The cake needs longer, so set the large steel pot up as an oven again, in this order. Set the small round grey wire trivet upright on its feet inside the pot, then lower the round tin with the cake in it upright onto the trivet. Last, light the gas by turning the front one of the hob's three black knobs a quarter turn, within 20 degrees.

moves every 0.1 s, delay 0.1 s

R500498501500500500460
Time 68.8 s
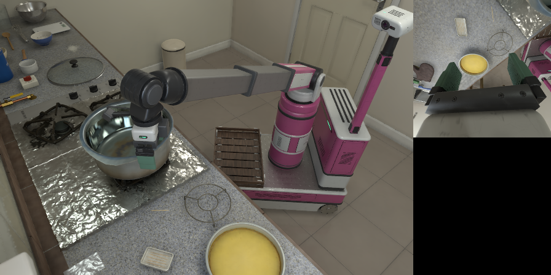C543 R468642386500600500505500600094e481603405

R502503504499499500460
R505510508498499501460
R510522515497497501460
R515531520497496501476
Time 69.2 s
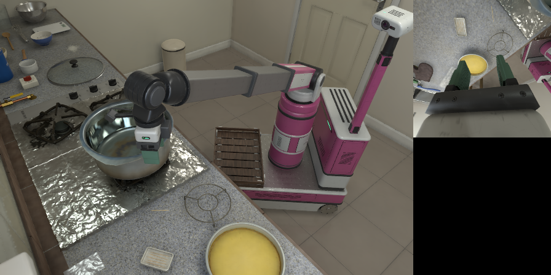C543 R470645388499600498504502600054e482605407

R519539525498495500500
R521543526499495499500
R522544527499495499500
R522544528498495499500
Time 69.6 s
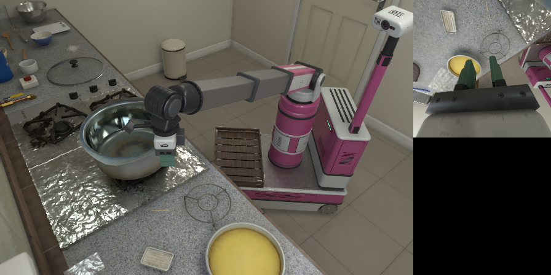C543 R479664399500600496496504600030e492625420

R522545528497494499500
R521545528497494500500
R522544528497494500500
R522544528497495500500
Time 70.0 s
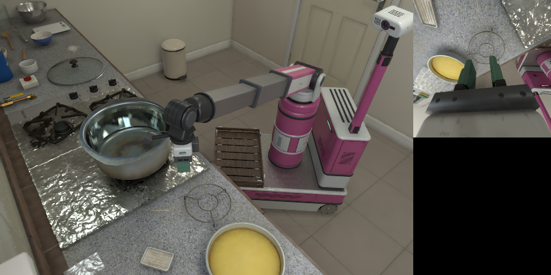C543 R487684410501600492488508599030e500643434

R522543528498495499500
R522543529498495499500
R522541527498495499500
R520536525497495500500
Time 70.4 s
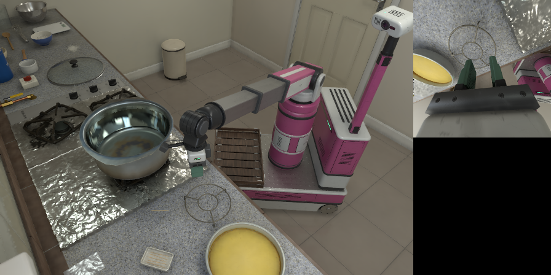C543 R496702421502599489481512597030e509660447

R516528520498496500500
R511519516499497500500
R506510509
R502504504
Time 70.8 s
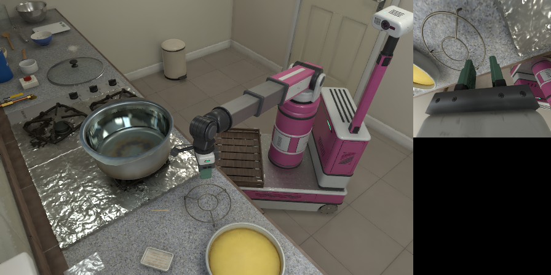C543 R501711427503599487476514596030e513668453

hold
hold
R500498501
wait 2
R500497502
hold
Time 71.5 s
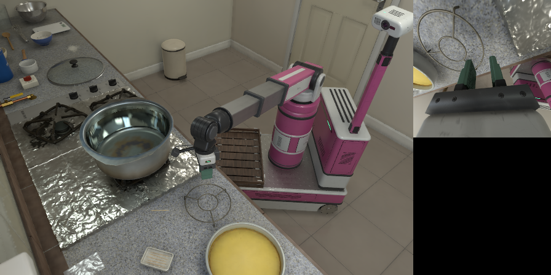C543 R502712428503599487476513596030e514669454

hold
hold
R497506500
R495513499
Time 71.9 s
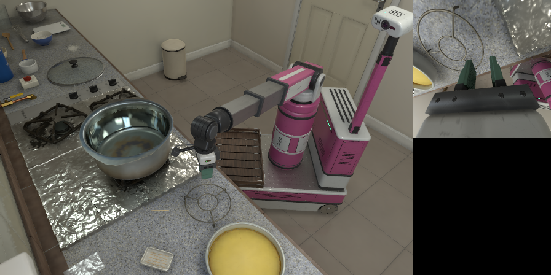C543 R502711428503599487477513596030e514669454

R494519498
R494521497
R495520498499500500500
R497517498
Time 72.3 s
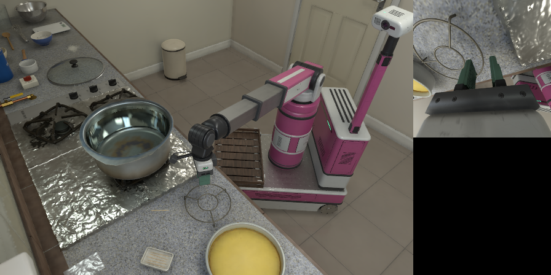C543 R499720427503599487477513596030e512676453

R500513499
R501510499
R500506500
hold
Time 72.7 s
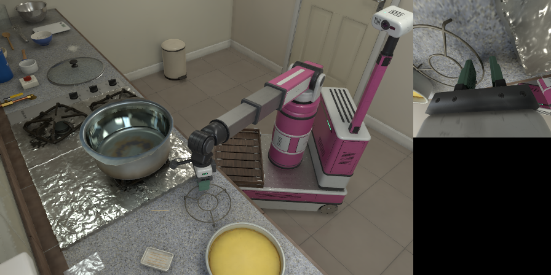C543 R499726426503599486477514596030e512681453

hold
hold
R500498501500500500470
hold
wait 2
